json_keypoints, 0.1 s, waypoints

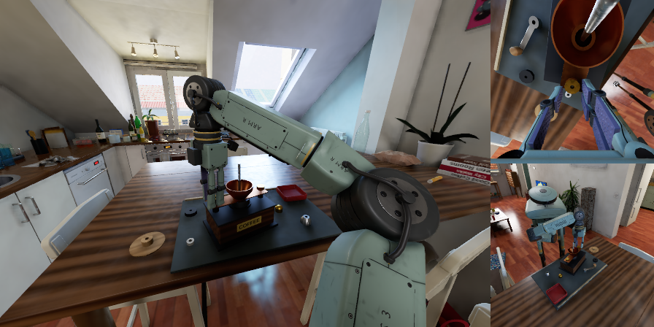R 595 193 131, 0 3 -100, -57 -82 -2, 33. Base. Head 13 19. Camera 247 21 352, 92 21 -32, 22 -97 0
{"arm": {"points": [594.0, 189.5, 251.4, 609.5, 214.4, 132.1, 579.6, 171.1, 130.8]}, "base": [0.0, 0.0, 0.000], "head": [0.226, 0.331]}

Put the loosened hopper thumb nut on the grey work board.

{"arm": {"points": [600.0, 189.4, 250.4, 624.9, 202.7, 130.9, 576.7, 181.6, 130.0]}, "base": [-0.1, 0.1, 0.000], "head": [0.218, 0.332]}
